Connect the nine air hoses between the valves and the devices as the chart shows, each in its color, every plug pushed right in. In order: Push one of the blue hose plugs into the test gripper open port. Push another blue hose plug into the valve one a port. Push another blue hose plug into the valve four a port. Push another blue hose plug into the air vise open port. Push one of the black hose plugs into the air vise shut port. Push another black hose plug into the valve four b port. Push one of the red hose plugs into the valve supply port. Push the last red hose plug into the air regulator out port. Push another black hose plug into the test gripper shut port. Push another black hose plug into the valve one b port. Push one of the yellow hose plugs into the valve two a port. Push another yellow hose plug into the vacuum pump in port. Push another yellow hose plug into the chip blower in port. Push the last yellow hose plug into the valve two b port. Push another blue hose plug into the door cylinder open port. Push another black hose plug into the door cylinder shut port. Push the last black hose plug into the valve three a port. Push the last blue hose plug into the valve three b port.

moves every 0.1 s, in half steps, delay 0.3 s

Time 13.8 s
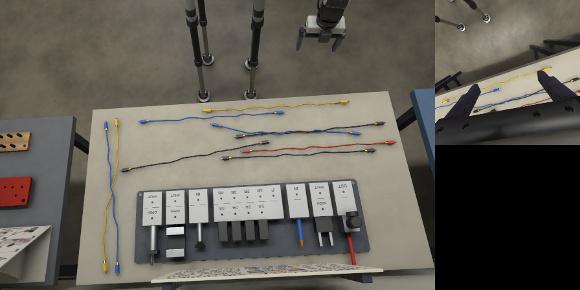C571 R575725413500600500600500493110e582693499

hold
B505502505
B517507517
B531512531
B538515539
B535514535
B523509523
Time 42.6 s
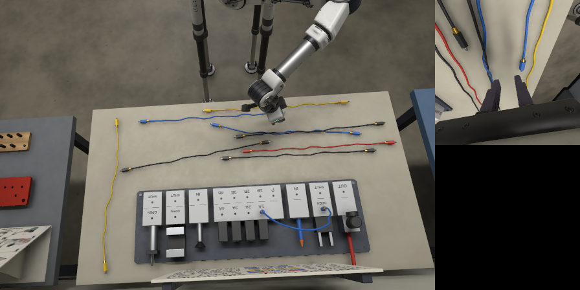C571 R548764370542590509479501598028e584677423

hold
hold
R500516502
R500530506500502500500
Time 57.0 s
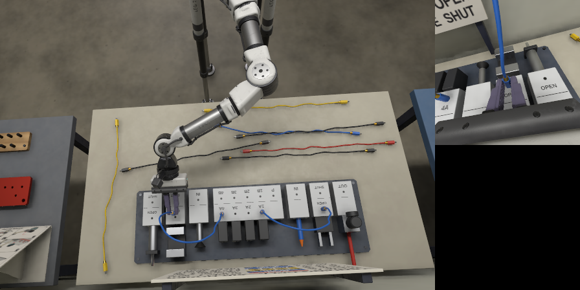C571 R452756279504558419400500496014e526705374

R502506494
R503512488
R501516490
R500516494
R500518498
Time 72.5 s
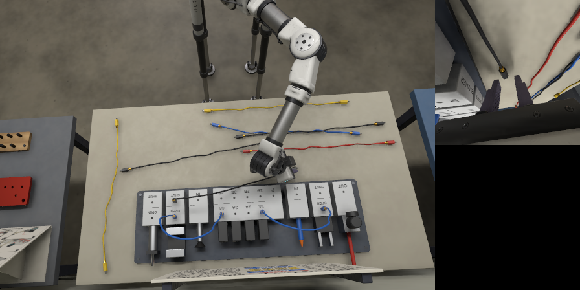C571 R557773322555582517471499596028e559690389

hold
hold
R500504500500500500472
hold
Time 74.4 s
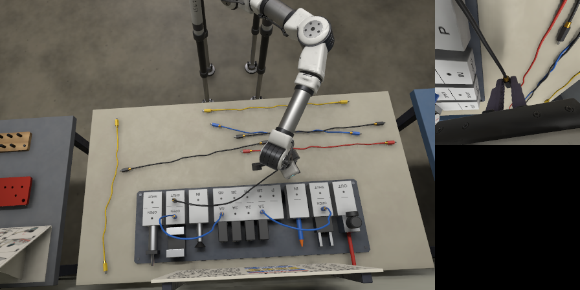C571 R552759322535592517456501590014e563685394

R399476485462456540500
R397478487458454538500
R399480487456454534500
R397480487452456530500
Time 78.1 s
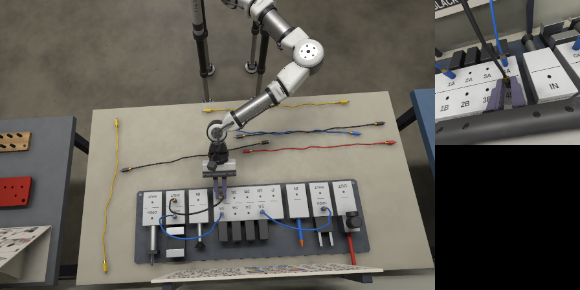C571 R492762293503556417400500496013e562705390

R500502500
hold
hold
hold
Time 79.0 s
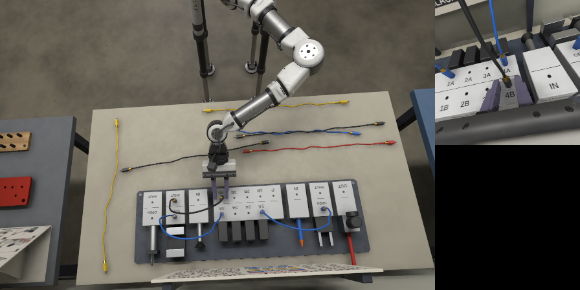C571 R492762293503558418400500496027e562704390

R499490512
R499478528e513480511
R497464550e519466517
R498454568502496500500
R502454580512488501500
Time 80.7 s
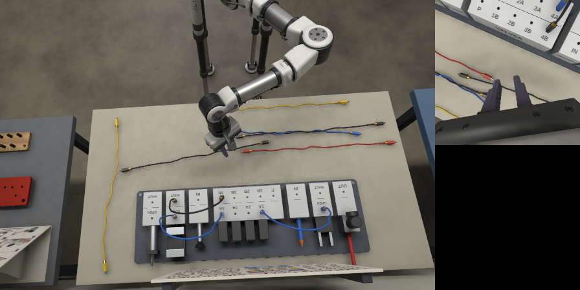C571 R500750331518596480426499433024e565694393

R527534511520452543500
R530538508516452545500
R530538508514454547500
R530538508508456544500
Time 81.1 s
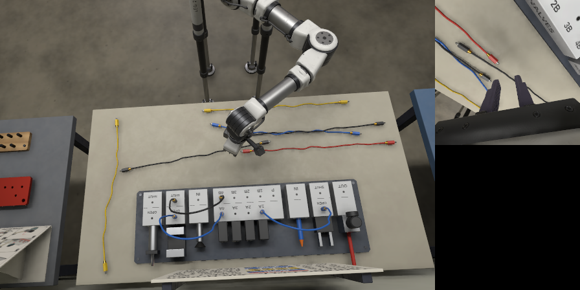C571 R506755336492600504455500411028e572705399

R528536505504458540500
R522526505502468530500
R514516503501480520500
R506508502499490510500
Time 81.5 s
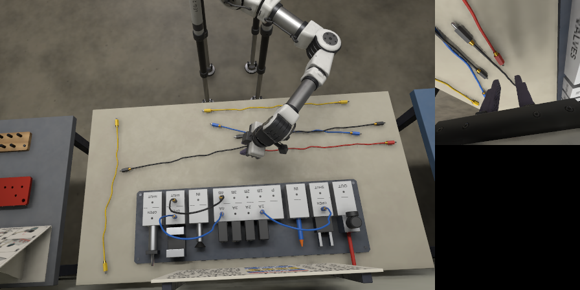C571 R512763338458590505488500401028e581722413

hold
hold
hold
R500516500500504500496
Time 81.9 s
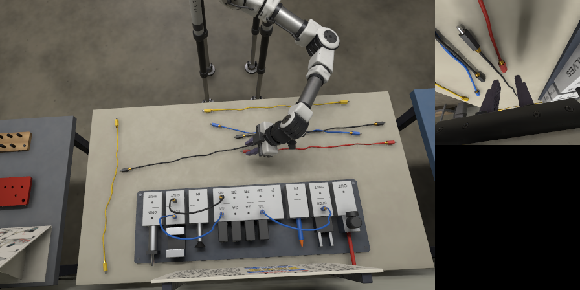C571 R516767338443582497506500400028e584731423

R500530502500506500500e492520500
R498534502
R498528500
R500520496
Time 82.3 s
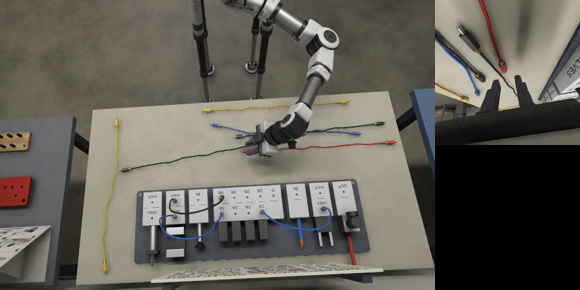C571 R516768338443582497505500400028e584732423

R502512492
R501506486
R501504482
R501510486
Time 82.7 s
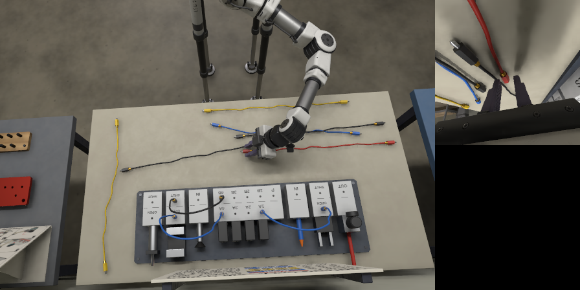C571 R515775338443582498503500400024e582735423

R500516492
R500512496
hold
R498504500500500500475
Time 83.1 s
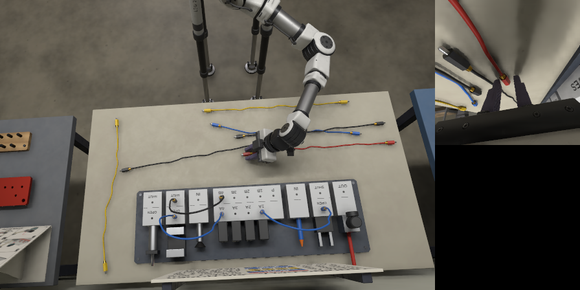C571 R516776335443582499503500400025e581735421

hold
hold
hold
hold
hold
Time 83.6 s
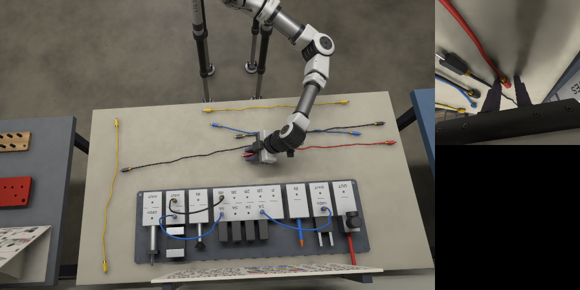C571 R516777335442582499503500400025e581736420

hold
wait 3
R498490498500504498500
R498470496498506494500
R500440496499512488500
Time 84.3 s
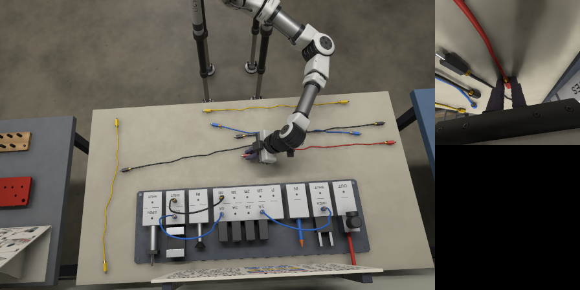C571 R516777335443582499503500400014e581736420

R502420496499518482500
R511418487498528470500
R517426479496540460500
R523444473492544456500
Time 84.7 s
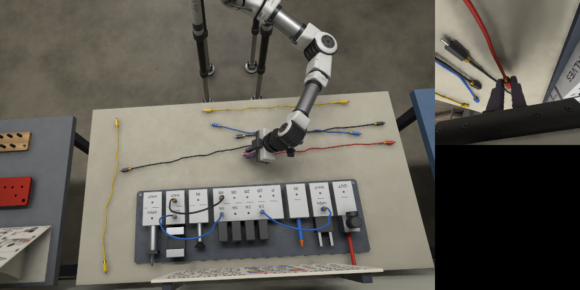C571 R516768334448585502496500400014e581730417

R525462473486546455500
R527472473482546457500
R527476473478546457500e485450483
R525478475474546459500e494460496
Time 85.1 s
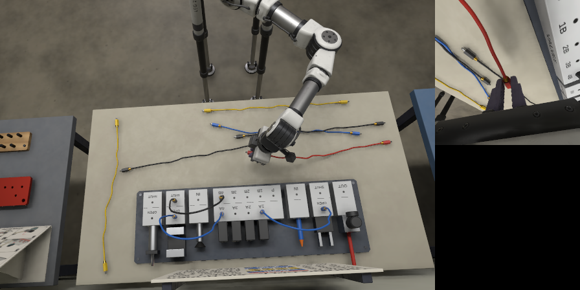C571 R520754330476597508468500405014e577711405

R525478477470548460500
R527478479468548464500
R527480481466546468500
R525482479461546472500
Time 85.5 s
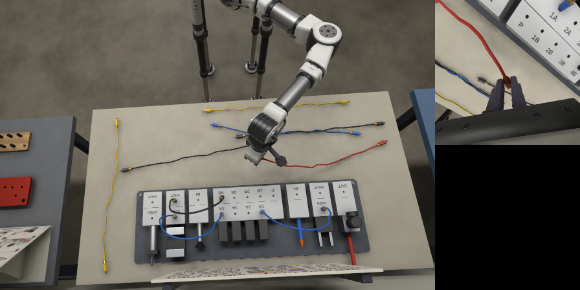C571 R525749324508599493437500422014e574699401

R525486477459546474500
R526494471459546478500
R522504463459544484500
R519520449461540488500
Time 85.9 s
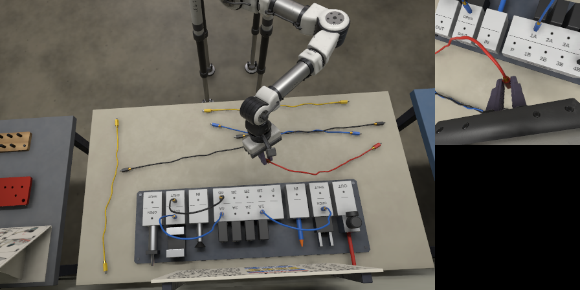C571 R531745320523589461414500449014e578693407

R513532439464536490500
R508540432470530494500
R505542434476524497500
R505536448482516499500
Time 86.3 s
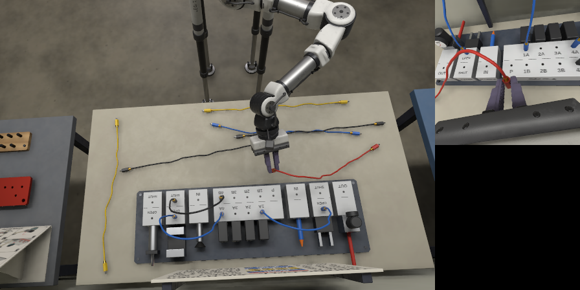C571 R536747310515571431402500478014e586698418

R502524466488510499500
R501512484
hold
R500502500500500502500
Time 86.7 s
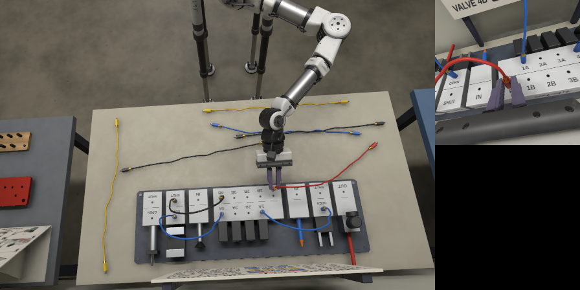C571 R536755298505559419400501494014e586709419

hold
R500500498500500500500
R500500498
R500504492
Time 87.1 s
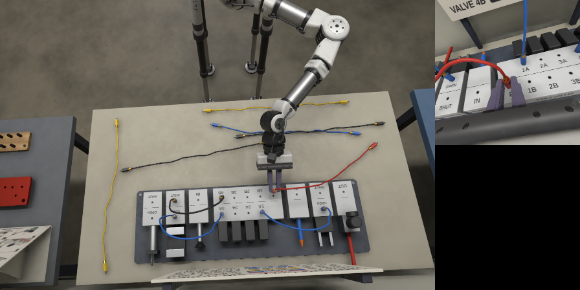C571 R536756297504557418400500496014e586712418

R501510488
R501514488
R502514492
R502514498e498502498
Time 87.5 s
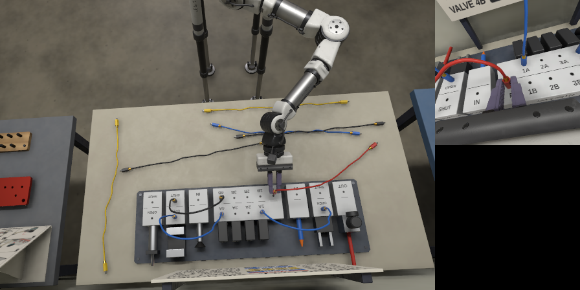C571 R536757296504557418400500496014e586712418

R500516500
R500518500
R500522500
R500526500
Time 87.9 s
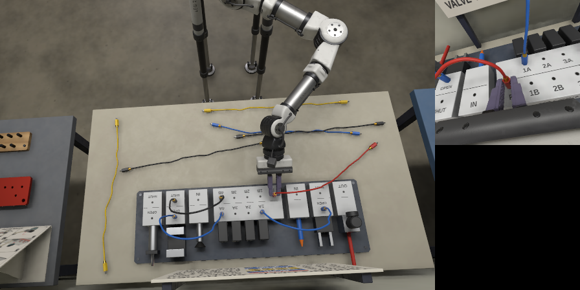C571 R537760294504557418400500496014e585714417

R500528500
R500526498
hold
hold
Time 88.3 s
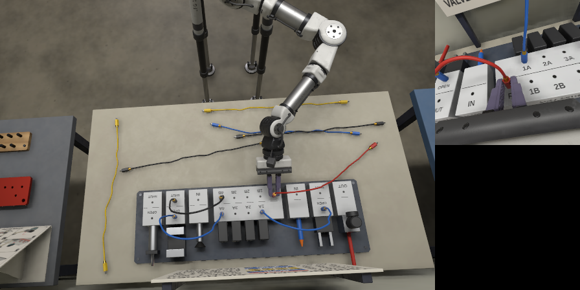C571 R536762294504556417400500496014e585716417

R500512498506500500514
R500504498506500500510
hold
R500502500
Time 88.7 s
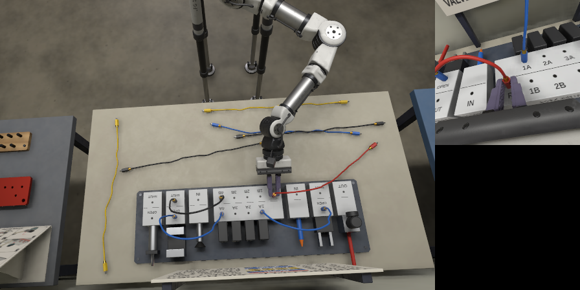C571 R537762294504556417400500496014e585717417

hold
hold
hold
hold
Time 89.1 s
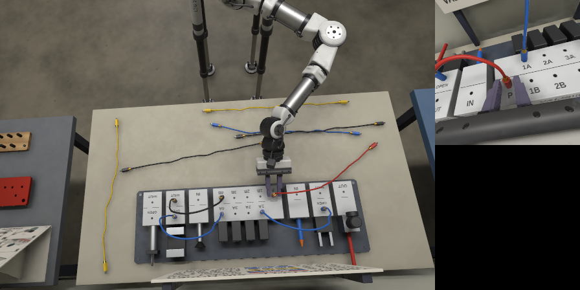C571 R536762294504558418400500496024e584716417

R499492512
R499480528
R499464550e522474535
R501454566e528464547
R514454575508506500500e533444564
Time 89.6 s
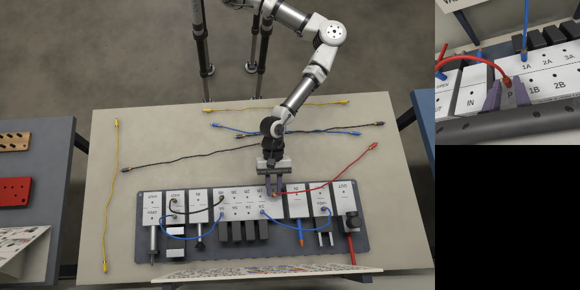C571 R536762295504558418400500496024e585715417

R534462576518514501500
R561476569528520499500
R581488562536526498500e514416569
R595494557542530494500e507442554
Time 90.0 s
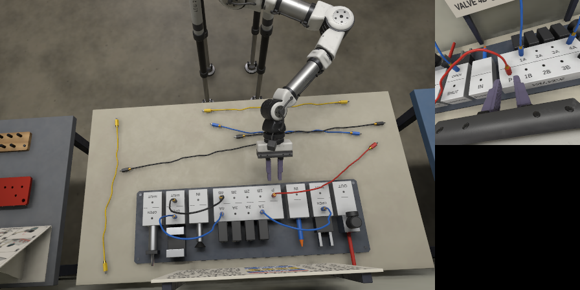C571 R537753308502559420400500497024e591708427

R601496555546534492500e502466532
R605496554547536490500
R607500552547538488500
R610504548549538483500
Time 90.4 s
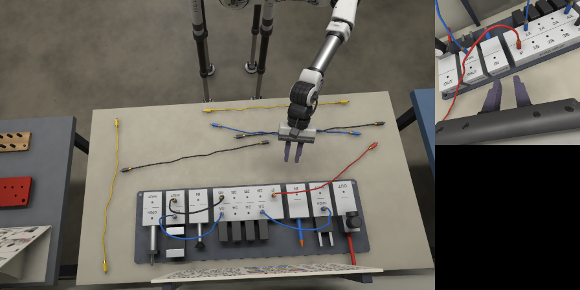C571 R554750322491577437401501515024e594691441

R612508542549540479504
R616512536547540474500
R621514530546540470500
R621518522544540466500
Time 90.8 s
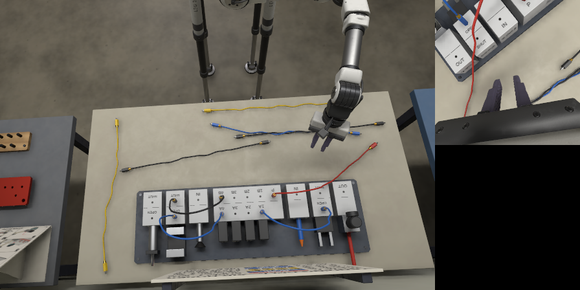C571 R576749333487595470409501542024e593687441

R619522516542540462500
R620526510538540458500
R618526506534540456500
R606522505528536459500
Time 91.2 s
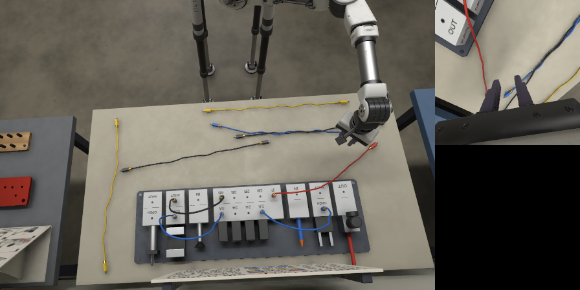C571 R602753340504600504426500567028e588685427

R590520503524532463500
R566516501516524471500
R542510500509516480500
R522504501505508490500
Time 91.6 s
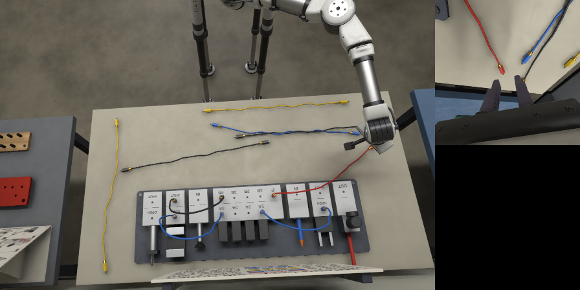C571 R626758341536591522447500585028e582688414

hold
hold
hold
R498514500500494498500
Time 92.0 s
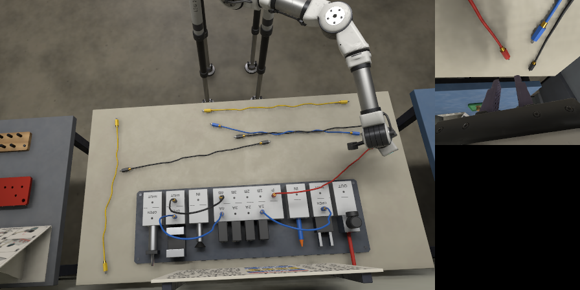C571 R636760342551582524458499591028e581690412

R496530502500488498500
R492548502500482500500
R490556503500478500500
R490552501500480500500
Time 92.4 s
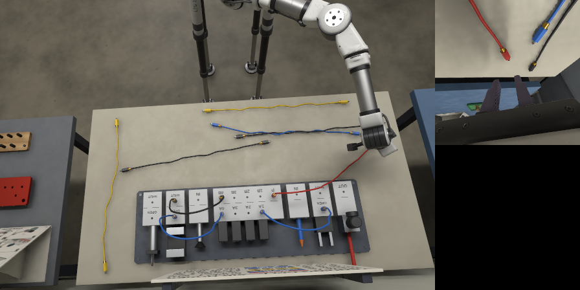C571 R636762342552582525456500590028e581691411

R494542500500488500500
R498532500
R500526502
R500514500
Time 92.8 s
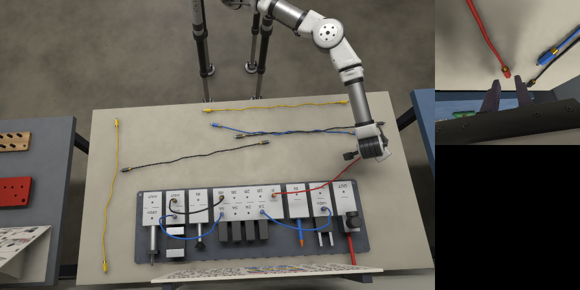C571 R634773342547582533444500583028e578699406

R500506500
hold
R500502500500498500472
hold
